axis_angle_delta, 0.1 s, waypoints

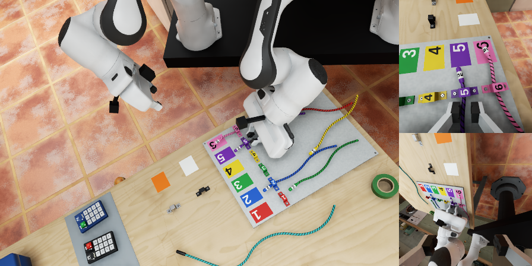R 517 -363 1019, 11 53 -84, -82 -44 -38, 80. L 548 -106 845, 31 -60 -73, -88 -47 0, 15. Camera 1003 -4 1793, -43 -24 -87, -13 97 -21

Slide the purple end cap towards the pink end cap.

right position: 0.0 0.0 0.0
left position: 0.0 0.0 1.0
